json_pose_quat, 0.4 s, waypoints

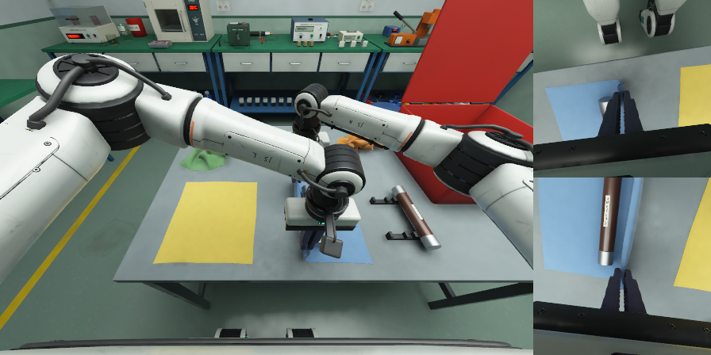R 541 -100 858, 0 0 -100, 1 100 0, 7. L 322 -100 858, 0 1 -100, 0 100 1, 7. Base. Head 0 48. Camera 149 0 1299, 67 0 -74, 0 -100 0
{"right": {"position": [0.541, -0.100, 0.858], "rotation": [0.001, -0.003, -1.000, 0.000], "gripper": 0.007}, "left": {"position": [0.322, -0.100, 0.858], "rotation": [0.002, -0.002, -1.000, -0.003], "gripper": 0.007}, "base": [0.000, 0.000, 0.000], "head": [-0.002, 0.839]}

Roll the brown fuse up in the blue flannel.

{"right": {"position": [0.541, -0.129, 0.864], "gripper": 0.005}, "left": {"position": [0.322, -0.129, 0.864], "rotation": [0.001, -0.002, -1.000, -0.002], "gripper": 0.005}}
